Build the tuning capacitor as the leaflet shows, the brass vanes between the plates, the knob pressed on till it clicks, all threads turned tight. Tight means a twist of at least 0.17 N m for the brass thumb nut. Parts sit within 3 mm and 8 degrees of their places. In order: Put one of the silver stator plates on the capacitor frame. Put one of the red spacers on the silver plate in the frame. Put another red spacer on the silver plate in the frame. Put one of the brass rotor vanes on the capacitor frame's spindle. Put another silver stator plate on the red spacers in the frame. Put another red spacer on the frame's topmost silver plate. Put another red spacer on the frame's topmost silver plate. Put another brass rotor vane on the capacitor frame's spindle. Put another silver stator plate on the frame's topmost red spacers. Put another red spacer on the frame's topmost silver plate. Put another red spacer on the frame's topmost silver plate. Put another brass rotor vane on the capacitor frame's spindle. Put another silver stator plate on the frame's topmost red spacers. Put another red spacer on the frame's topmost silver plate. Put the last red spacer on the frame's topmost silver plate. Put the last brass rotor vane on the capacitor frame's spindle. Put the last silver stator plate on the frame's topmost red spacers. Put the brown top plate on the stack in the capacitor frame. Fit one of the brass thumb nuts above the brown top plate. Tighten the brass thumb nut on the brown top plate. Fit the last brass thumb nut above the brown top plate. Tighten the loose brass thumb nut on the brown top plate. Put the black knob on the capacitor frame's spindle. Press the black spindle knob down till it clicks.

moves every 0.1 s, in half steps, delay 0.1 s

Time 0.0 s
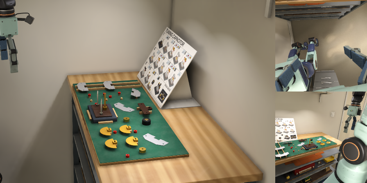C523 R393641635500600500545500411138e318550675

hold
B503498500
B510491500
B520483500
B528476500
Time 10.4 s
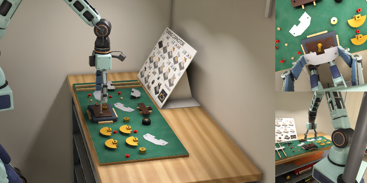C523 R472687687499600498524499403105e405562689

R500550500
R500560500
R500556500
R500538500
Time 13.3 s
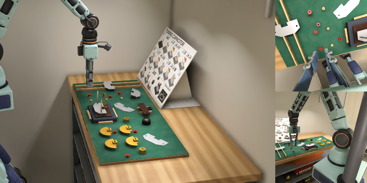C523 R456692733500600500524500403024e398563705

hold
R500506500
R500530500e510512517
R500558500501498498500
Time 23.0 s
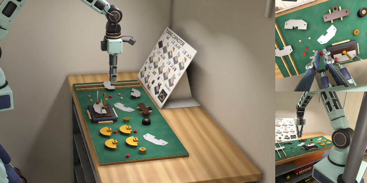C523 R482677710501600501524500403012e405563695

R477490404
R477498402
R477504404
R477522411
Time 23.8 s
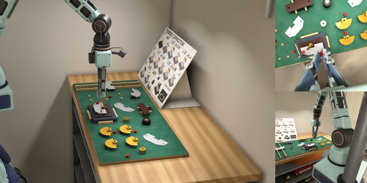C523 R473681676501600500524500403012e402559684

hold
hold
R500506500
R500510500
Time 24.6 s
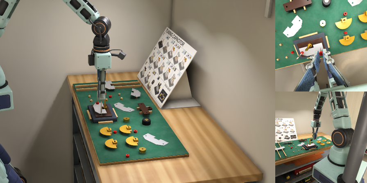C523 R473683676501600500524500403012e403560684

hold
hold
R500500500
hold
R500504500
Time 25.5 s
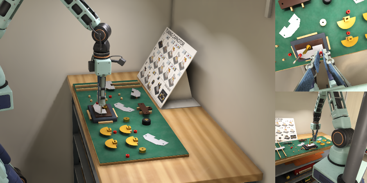C523 R473692676500600500524500403013e408563685

R500538500
R500522500500500500510
R500508500500500500508
hold
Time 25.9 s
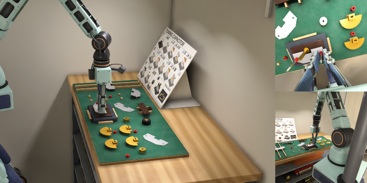C523 R473697676500600500524500403021e412565685

hold
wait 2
R500464500
R500430500
R500412500
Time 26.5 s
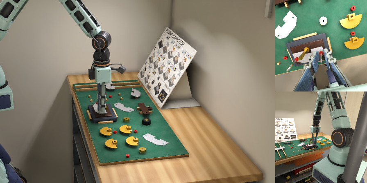C523 R473692676501600500524500403021e407562685

R502418494500500500508
R511440466
R519470437
R526502422
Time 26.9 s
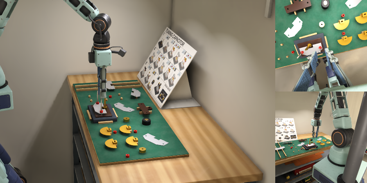C523 R475677671501600500524499403029e402559682

R526526422
R522546427
R520558435
R519562439
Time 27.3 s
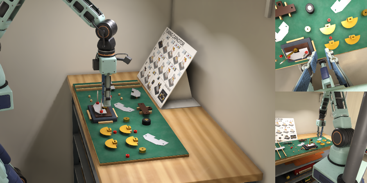C523 R480684655500600500524500403029e412565676

R519558447
R511538466
hold
hold
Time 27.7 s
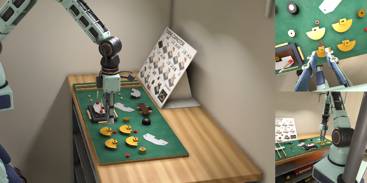C523 R483694646500600500524500403029e419570672

hold
R500520500
R500540500
R500544500
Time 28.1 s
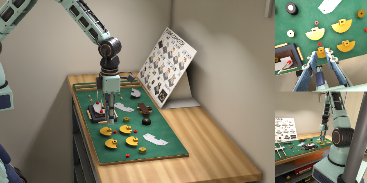C523 R483697646501600500524500403029e420572672

R498536499
R498520499
hold
R501500502
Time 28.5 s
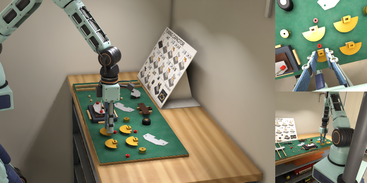C523 R483703646500600500524500403029e423574672

R501500502500500500485
hold
hold
hold
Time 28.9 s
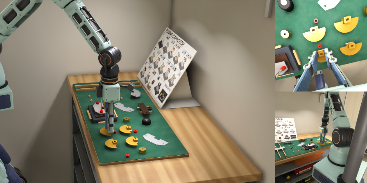C523 R483703646501600500524500403018e423574672

hold
hold
R500478500
R499454502
R497430520
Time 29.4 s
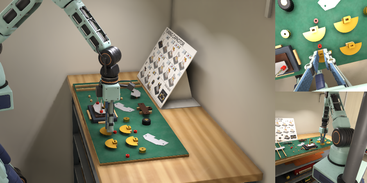C523 R483700646501600500524500403017e420572672

R494418538
R491414549
R490418558
R489438572
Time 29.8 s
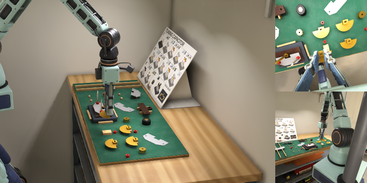C523 R481682654501600499524499403017e409563677

R488460588
R486482596
R486498598
R486516596
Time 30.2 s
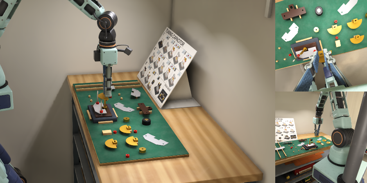C523 R478675676501600499524499403017e403560684

R488526588
R492518552
R497506518
hold
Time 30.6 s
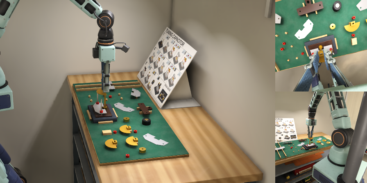C523 R476679688501600499524499403017e403560688

hold
R501502498
R501506498499500502500
R501508498
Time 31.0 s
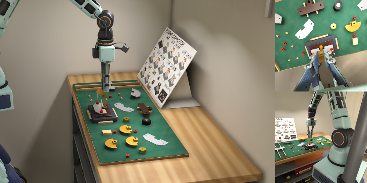C523 R476679688501600500524500403017e403561688

R500508500
R500508500
R500508500
R500506500
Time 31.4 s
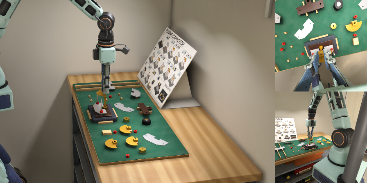C523 R476681688500600500524500403017e404561688

hold
hold
hold
R500524500
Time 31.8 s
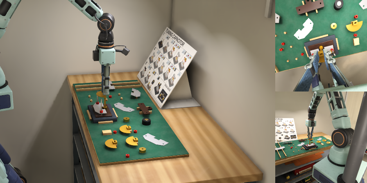C523 R476682688500600500524500403017e405561688

R500550500
R500562500e529522514
R500554500
R500538500
